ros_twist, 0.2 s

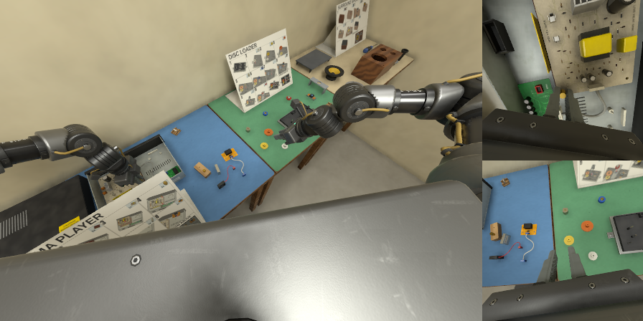R 489 -233 175, 47 33 -82, 58 -82 0, 22. L 447 386 37, 0 0 -100, 100 5 0, 12. Base. Camera 114 -11 701, 47 -8 -88, -17 -99 0

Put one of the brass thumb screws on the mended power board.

right_twist: {linear: {x: 0.000, y: 0.000, z: 0.000}, angular: {x: 0.00, y: 0.00, z: 0.00}}
right_gripper: {position: 0.022}
left_twist: {linear: {x: 0.001, y: 0.005, z: 0.000}, angular: {x: 0.00, y: 0.00, z: -2.03}}
left_gripper: {position: 0.000}
cmd_vel: {linear: {x: 0.000, y: 0.000}, angular: {z: 0.00}}
